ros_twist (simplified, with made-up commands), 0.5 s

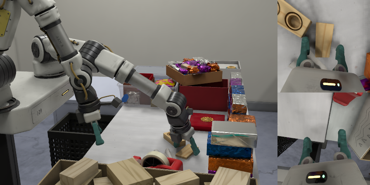R 351 -110 134, 19 8 -98, 39 -92 1, 72. L 607 71 23, 18 29 -94, 85 -52 0, 72. Camera 710 -1063 605, -22 92 -31, 97 22 -2

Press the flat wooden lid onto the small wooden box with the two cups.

right_twist: {linear: {x: 0.000, y: 0.000, z: 0.000}, angular: {x: 0.00, y: 0.00, z: 0.00}}
right_gripper: {position: 0.072}
left_twist: {linear: {x: 0.000, y: 0.001, z: -0.014}, angular: {x: 0.00, y: 0.00, z: 0.00}}
left_gripper: {position: 0.032}
